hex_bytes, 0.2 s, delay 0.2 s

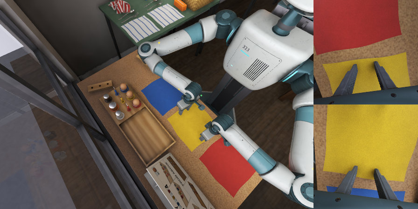R 175 879 365, 0 100 0, -83 0 -55, 50. L 291 879 197, 0 100 0, -83 0 -56, 50. Base. Camera 892, 0 91 42, 100 1 0

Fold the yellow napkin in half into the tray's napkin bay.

8008027FB800800800A228008017F4800800800A13800800800
